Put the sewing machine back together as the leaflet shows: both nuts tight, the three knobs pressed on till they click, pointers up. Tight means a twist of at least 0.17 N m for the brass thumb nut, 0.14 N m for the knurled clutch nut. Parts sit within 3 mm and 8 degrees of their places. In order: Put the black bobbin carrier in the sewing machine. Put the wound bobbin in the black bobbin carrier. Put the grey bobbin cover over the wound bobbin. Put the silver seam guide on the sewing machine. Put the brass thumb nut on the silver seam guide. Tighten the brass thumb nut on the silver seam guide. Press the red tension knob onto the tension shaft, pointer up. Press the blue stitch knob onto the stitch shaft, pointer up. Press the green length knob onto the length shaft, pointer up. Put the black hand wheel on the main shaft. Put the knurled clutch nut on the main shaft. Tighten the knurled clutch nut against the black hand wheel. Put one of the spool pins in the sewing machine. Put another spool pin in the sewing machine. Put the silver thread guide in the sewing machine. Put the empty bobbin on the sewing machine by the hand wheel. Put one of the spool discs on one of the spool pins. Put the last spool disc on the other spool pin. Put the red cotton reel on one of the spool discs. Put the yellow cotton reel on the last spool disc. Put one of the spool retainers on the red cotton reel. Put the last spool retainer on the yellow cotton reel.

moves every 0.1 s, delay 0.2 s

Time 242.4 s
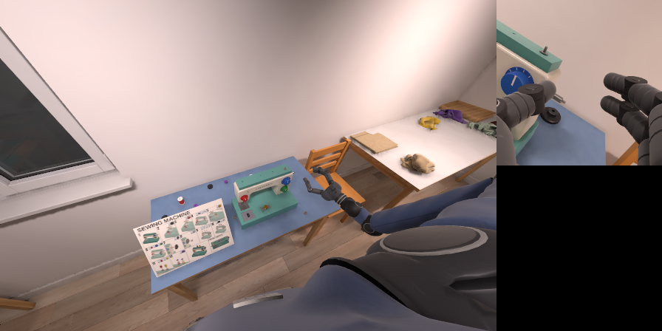C546 R591680408443499582574455551055t500461676i515538678m485538678e676582312 E480545

B502457524
B501457524
B501457524
B501458524
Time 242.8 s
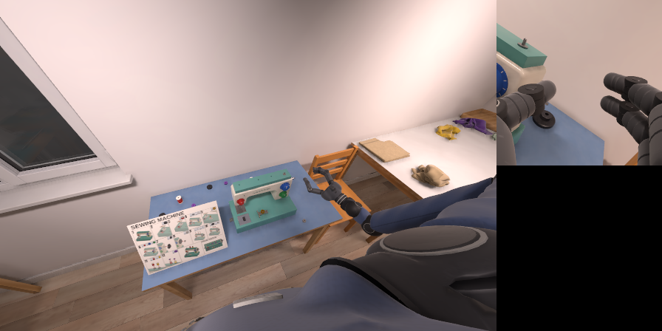C546 R591680408443499582574456551055t500461676i515538678m485538678e676582311 E480545

B501459523
B502461522
B502462521
B501463520
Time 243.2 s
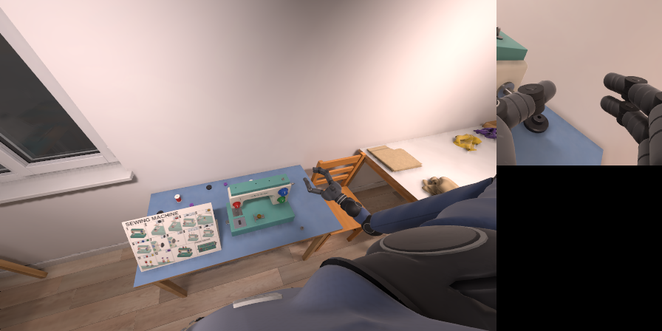C545 R591680408443499582574455551055t500461676i515538678m485538678e675582312 E480545

B501465520
B501468519
B501470517
B500471516
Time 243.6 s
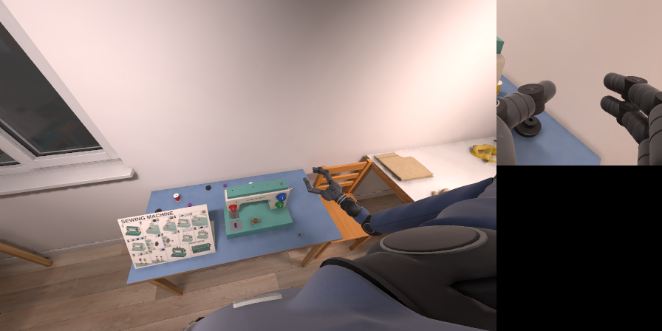C546 R591680408443499582574456551055t500461676i515538678m485538678e675582311 E480545

B500474515
B501477513
B501480511
B500482510
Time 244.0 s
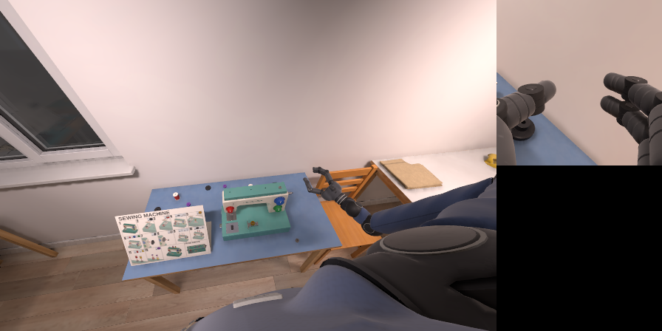C546 R591680408443499582574456551055t500461676i515538678m485538678e675582312 E480545

B500485509
B500488507
B500491505
B500494503
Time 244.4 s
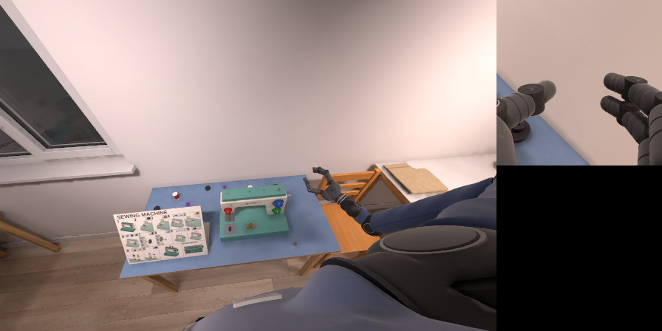C546 R591680408443499582574455551055t500461676i515538678m485538678e675582311 E480545

hold
hold
hold
R505501490499500499500
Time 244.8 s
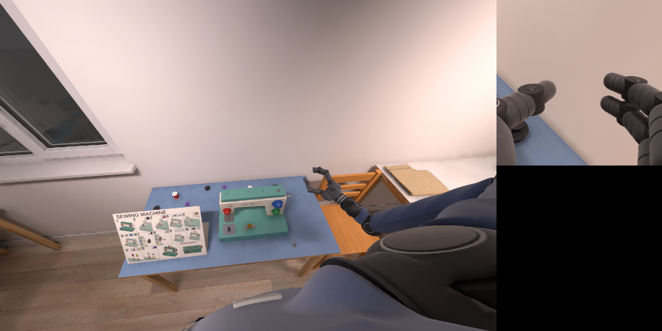C546 R591680408443499582574455551055t500461676i515538678m485538678e676582311 E480545

R511507482497500497500
R510516481492500493500
R503524486487500489500
R492527496484499484500
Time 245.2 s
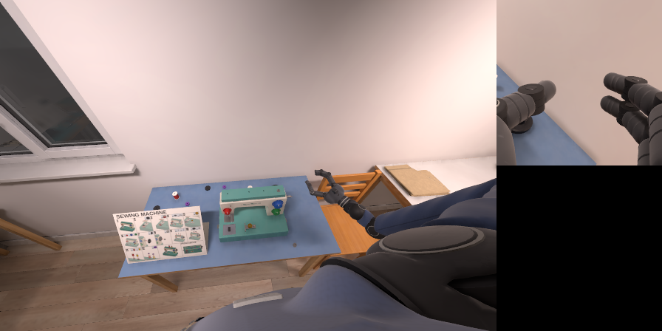C546 R595684402443506582572455553055t500461676i515538678m485538678e678578309 E480545

R485527505482498480500
R481525510480497479500
R479520514481496479500
R477516516482496480500
